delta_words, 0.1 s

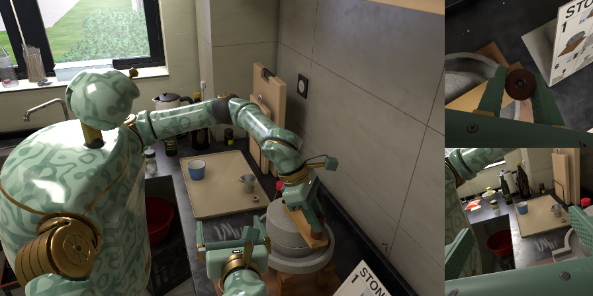R -2 499 548, -13 7 99, 99 1 13, 110. L 210 562 620, 44 87 -22, -45 0 -89, 29. Base. Camera 863, -2 49 87, 100 3 0

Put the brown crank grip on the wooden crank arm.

R right 0 tipaway 0 L left 1 down 1 tipnear 1 tipright 1 close 29 B500500500
